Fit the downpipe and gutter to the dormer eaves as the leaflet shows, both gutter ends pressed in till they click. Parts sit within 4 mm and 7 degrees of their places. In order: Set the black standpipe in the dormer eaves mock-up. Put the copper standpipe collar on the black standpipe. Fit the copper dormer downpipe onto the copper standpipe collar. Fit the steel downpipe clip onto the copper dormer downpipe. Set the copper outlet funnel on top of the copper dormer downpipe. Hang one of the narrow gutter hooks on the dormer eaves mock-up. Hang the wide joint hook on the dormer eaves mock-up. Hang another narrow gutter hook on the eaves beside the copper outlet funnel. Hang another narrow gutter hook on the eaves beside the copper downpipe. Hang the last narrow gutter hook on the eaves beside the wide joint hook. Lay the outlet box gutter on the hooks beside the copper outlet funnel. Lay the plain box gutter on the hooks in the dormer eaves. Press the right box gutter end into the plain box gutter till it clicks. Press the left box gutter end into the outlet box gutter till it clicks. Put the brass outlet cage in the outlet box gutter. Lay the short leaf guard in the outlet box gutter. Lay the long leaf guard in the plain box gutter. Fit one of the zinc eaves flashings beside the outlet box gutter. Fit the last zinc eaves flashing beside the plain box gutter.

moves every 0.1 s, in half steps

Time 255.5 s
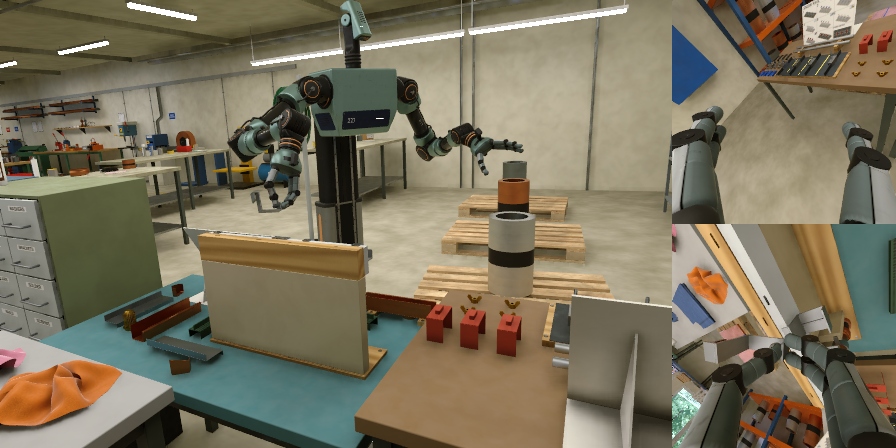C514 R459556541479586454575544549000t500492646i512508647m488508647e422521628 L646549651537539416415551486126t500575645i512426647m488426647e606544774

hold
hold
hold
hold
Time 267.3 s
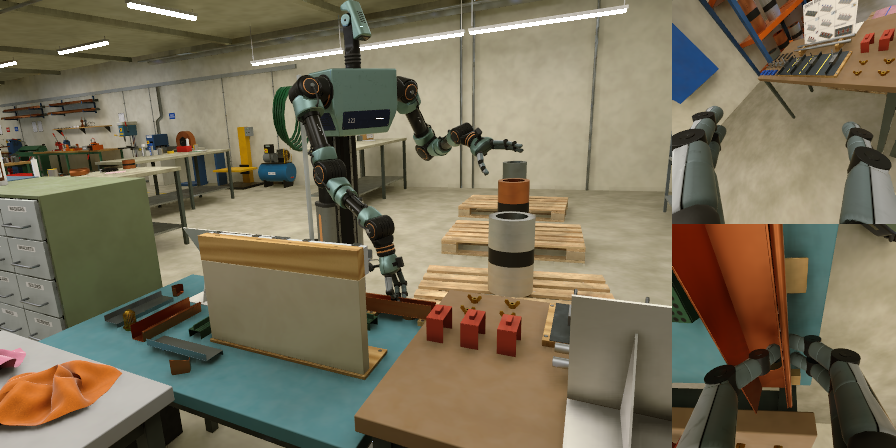C514 R539645575520596482548507587009t500487644i512512646m488514646e491551645 L646549651538539416415551486126t500575645i512426647m488426647e606544775

R498498501t500510496i500491497m500491497
Rt500522489i500482492m500483493
Rt500504501i500496501m500496501
Rt500496502i500504502m500502501
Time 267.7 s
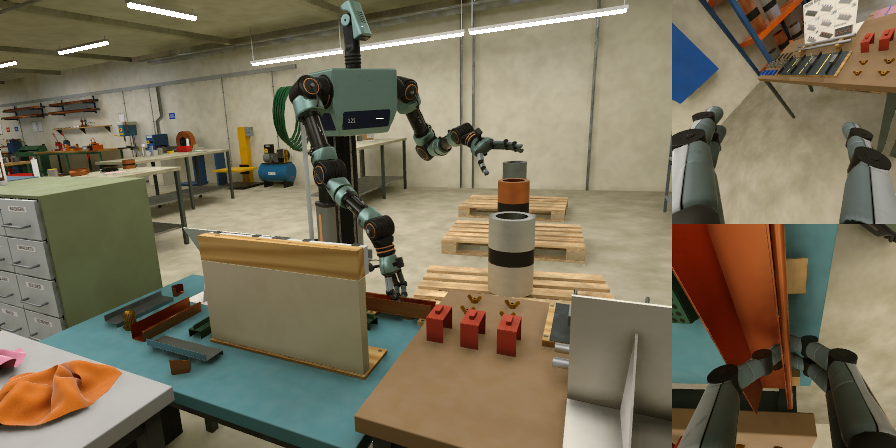C514 R539645575519596482548507587000t500492643i512507644m488510645e491551646 L646550651538539416415551486126t500575645i512426647m488426647e606544775

Rt500504498i500497499m500495498
Rt500515491i500488494m500487493
Rt500515492i500489494m500488494
Rt500510496i500492497m500492497
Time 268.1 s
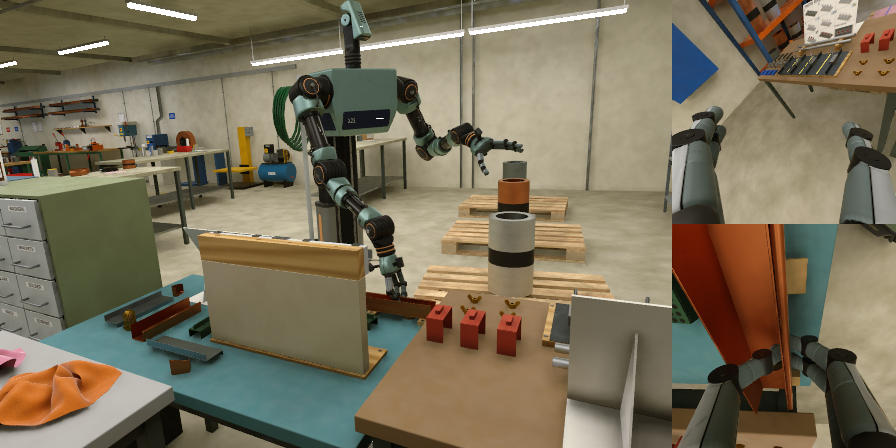C514 R539645575519596482548507587000t500493642i512507644m488508645e491551646 L646550651538539416415551486126t500575645i512426647m488426647e606544775

Rt500511495i500491497m500491497
Ri500490496
Rt500512494i500489495m500489495
Rt500513494i500488495m500489495
Rt500514493
Rm500488495
Rt500515492i500487494
R498494501m500487494
R498476501t500516492i500486494
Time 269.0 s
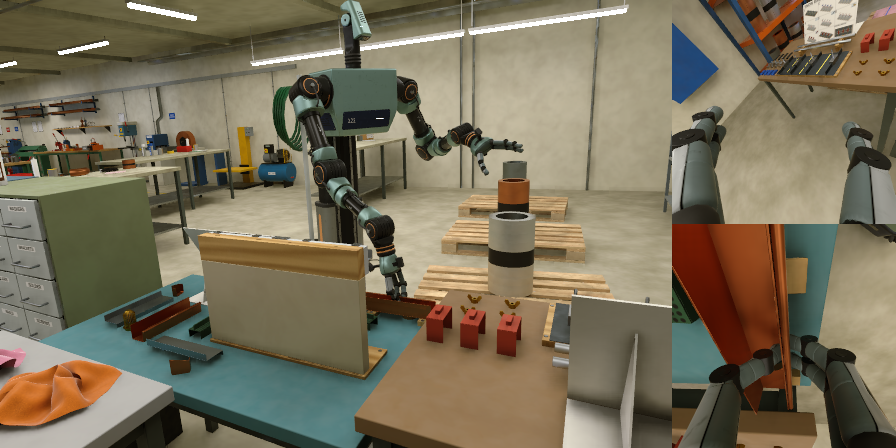C514 R539645575519596482549507587000t500493643i512507645m488508645e491551646 L646550651538539416415551486126t500575645i512426647m488426647e606544775

R498458501m500487494
R498454501t500517491i500485493
R497462503t500518490m500487494
R498478501t500520488i500483491m500486493
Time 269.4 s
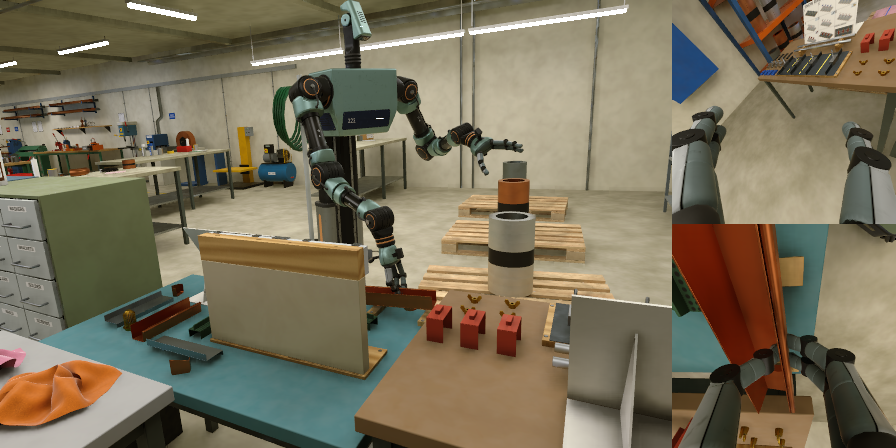C514 R539637575520596482549507587000t500493644i512507645m488507645e488553649 L646549651538539416415551486126t500575645i512426647m488426647e606544775

hold
hold
Rt500520489
R498496501
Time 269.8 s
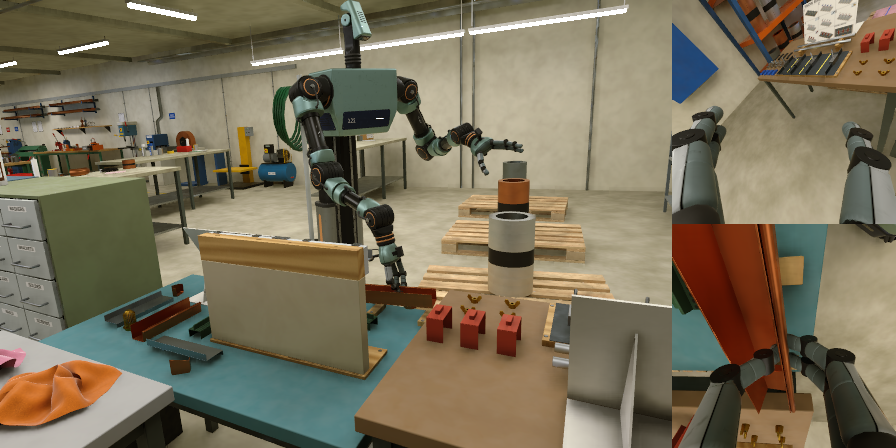C514 R539636575519596482549507587000t500493643i512506645m488507645e488553649 L646550650538539416415551486126t500575645i512426647m488426647e606544775

R493488495498500501500
R484474487
R475458477
R467444470
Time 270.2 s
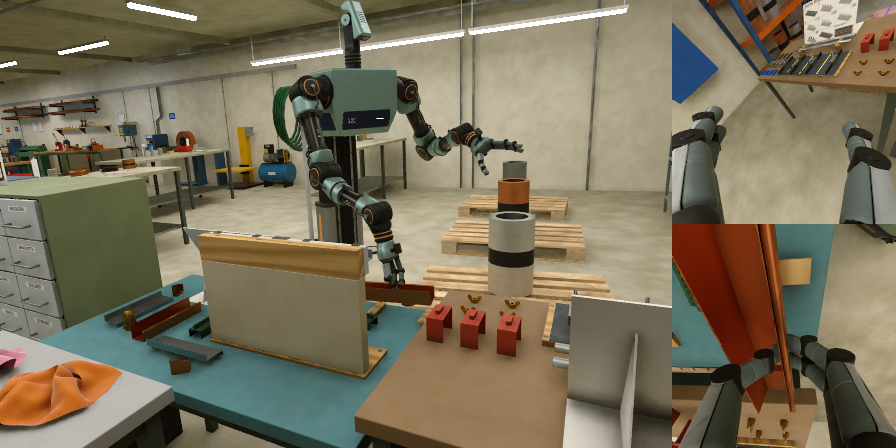C514 R537632573519596481549507587000t500493644i512506645m488507645e486554649 L646550651538539416415551486126t500575645i512426647m488426647e606544775

R459428461
R453416461
R449406462
R446398465498498501500
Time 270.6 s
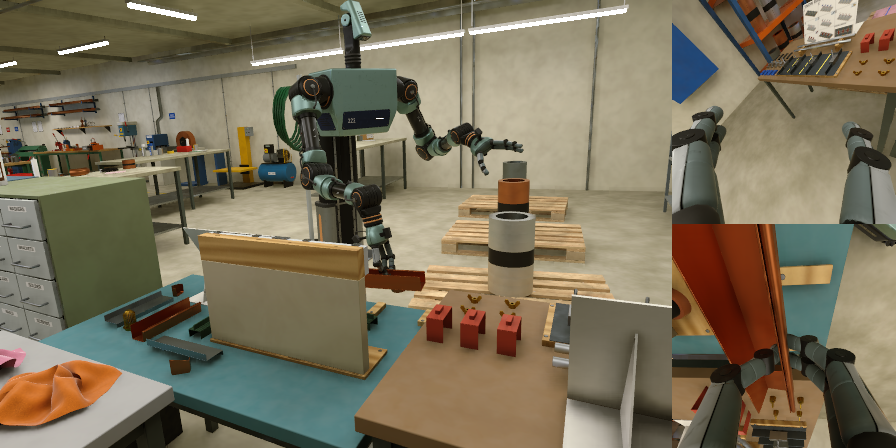C514 R528616564519596481548508587000t500493644i512506645m488507645e478553645 L646550650538539416415551486126t500575645i512426647m488426647e606544775

R444394466496496501500
R443396464496496501500
R442400460494498502500
R440400454494502502500
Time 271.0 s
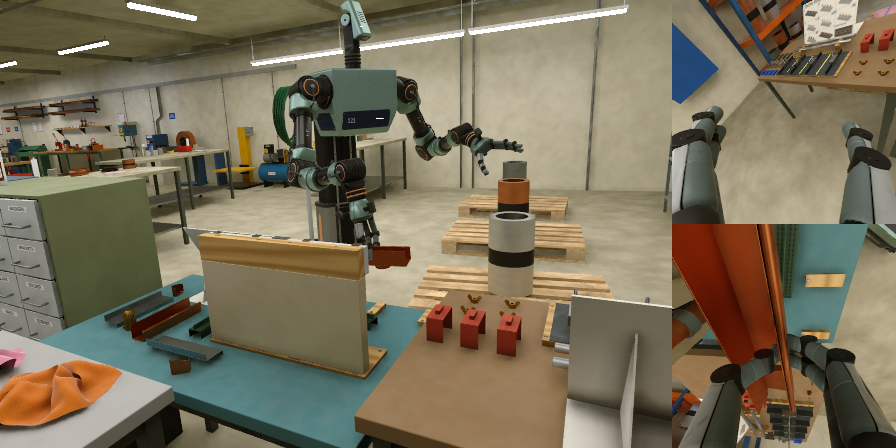C514 R516595556518596478546511588000t500493644i512506645m488507645e466549638 L646549651538539416415552486126t500575645i512426647m488426647e606544775

R440408451491506502500
R438410446490508501500
R440418449491508502500
R447424456493508504500
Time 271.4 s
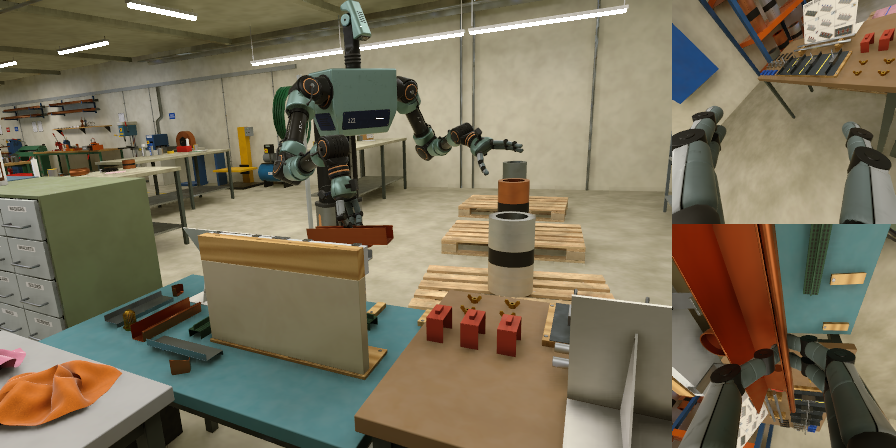C514 R505579547516595473550516585000t500493644i512506645m488507645e456542629 L646550650538539416415552486126t500575645i512426647m488426647e606544775

R455444457495504507500
R462466443498502510500
R468494438499502511500
R475514443499502508500
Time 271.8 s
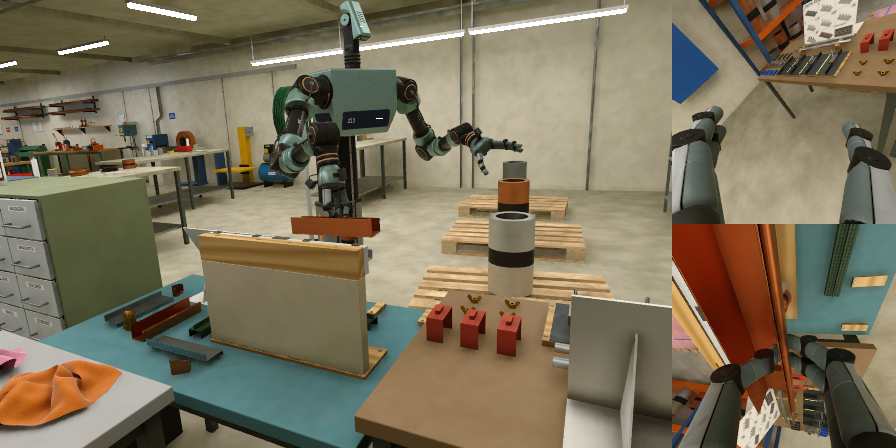C514 R495570534510595470551521583000t500493644i512506645m488507645e458535621 L646549651538539416415552486126t500575645i512426647m488426647e606544775

R480524459498502504500i500482491m500486494
R485524476497502503500
R492516491
R496504498
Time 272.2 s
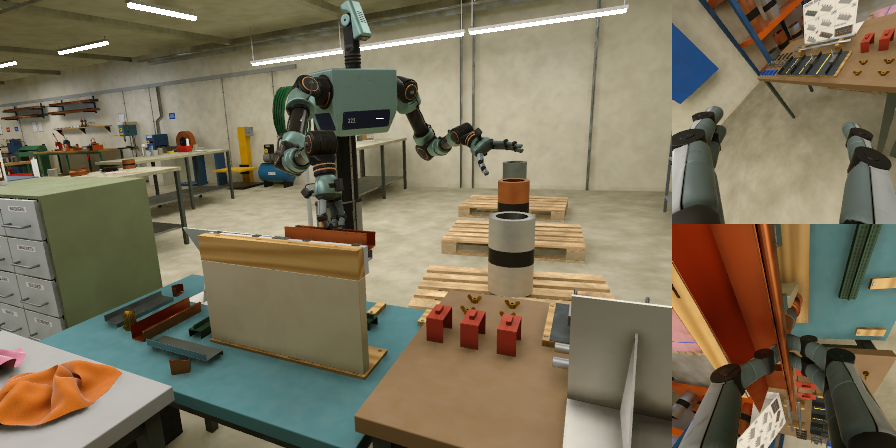C514 R492575527507595470552522582000t500493644i512506645m488508645e461533619 L646549650538539416415552486126t500575645i512426647m488426647e606544775

R500498503
hold
hold
hold
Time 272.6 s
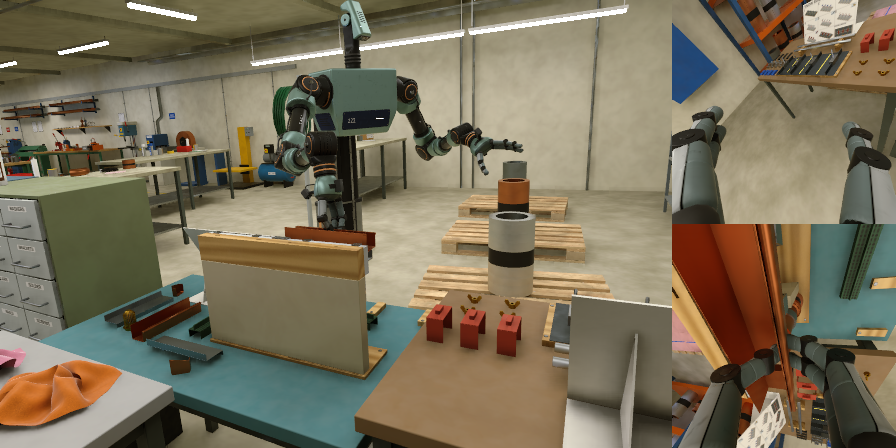C514 R492575527507595469552523582000t500493644i512506645m488508645e461534619 L646549650538539416415552486126t500575645i512426647m488426647e606544775

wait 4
R500494503
hold
hold
hold
R495498497497500500500
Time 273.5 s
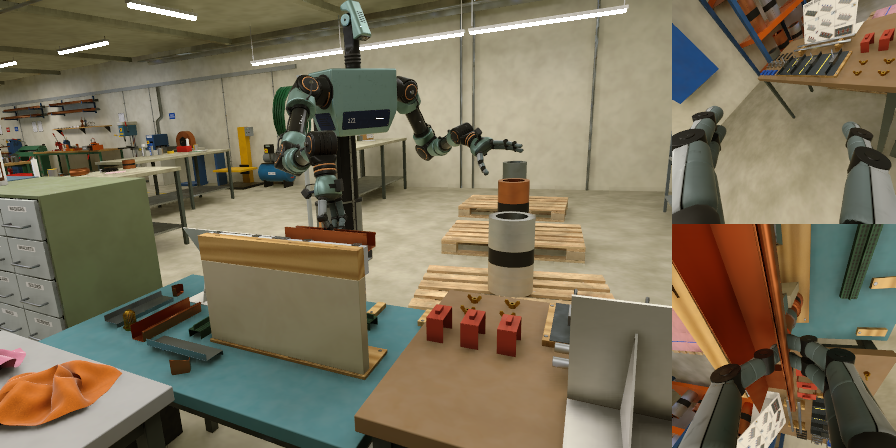C514 R493575527507595469552523582000t500493644i512506645m488508645e461534619 L646549650538539416415552486126t500575645i512426647m488426647e606544775

R492498491494502500500
R495502494
R497504500
R497508503499500498500
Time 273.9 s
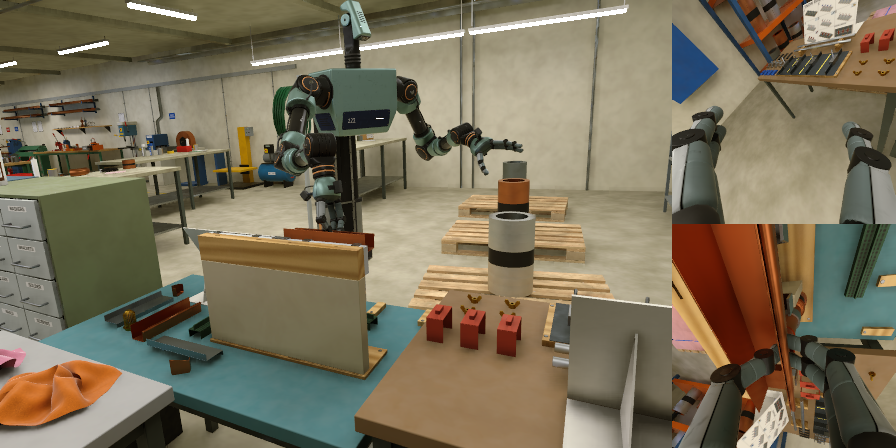C514 R492576525507594467553524581000t500493644i512507645m488508645e460534619 L646549650538539416415552486126t500575645i512426647m488426647e606544775

R498508501
R498510501
R500510503
hold
